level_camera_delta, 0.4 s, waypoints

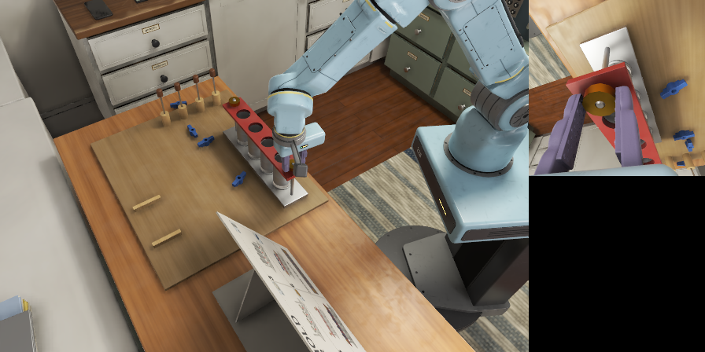R 40 704 626, 0 100 0, -91 0 -42, 29. Camera 1703, -1 76 65, 100 2 0

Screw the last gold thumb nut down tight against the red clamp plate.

R500500514500608500491
